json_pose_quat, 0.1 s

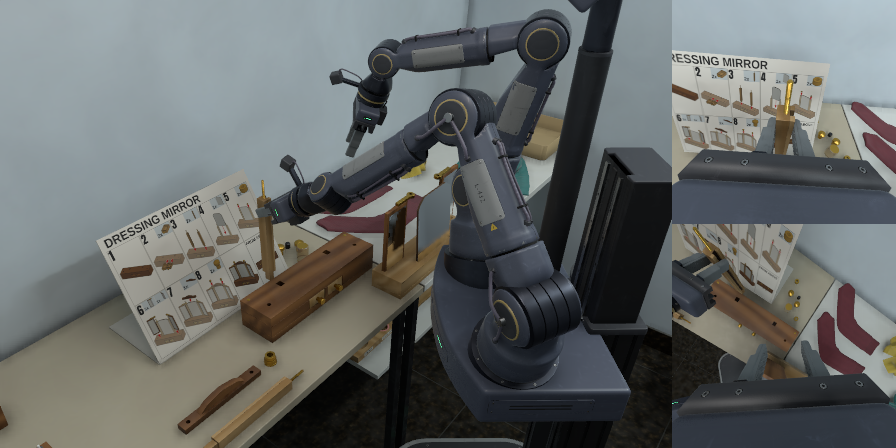R 349 -323 376, 32 -13 -94, -4 -99 12, 48. L 542 -212 267, 66 -56 -50, -65 -76 0, 21. Base. Camera 398 975 983, -1 -84 -54, -100 1 0
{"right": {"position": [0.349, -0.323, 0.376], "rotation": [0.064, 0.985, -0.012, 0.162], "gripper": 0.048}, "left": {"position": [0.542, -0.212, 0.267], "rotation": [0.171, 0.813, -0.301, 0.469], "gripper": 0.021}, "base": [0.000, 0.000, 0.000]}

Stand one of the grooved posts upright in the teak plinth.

{"right": {"position": [0.349, -0.323, 0.375], "rotation": [0.064, 0.985, -0.011, 0.162]}, "left": {"position": [0.539, -0.210, 0.279], "rotation": [0.171, 0.814, -0.301, 0.467], "gripper": 0.000}}
